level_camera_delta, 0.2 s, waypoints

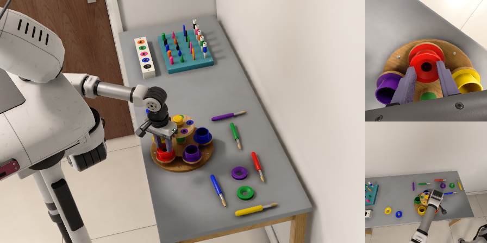R -186 1251 1260, 1 100 1, -84 0 55, 35. Base. Camera 1334, -6 67 74, 100 10 0

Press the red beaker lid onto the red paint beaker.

R500496501499499501500 B500500500
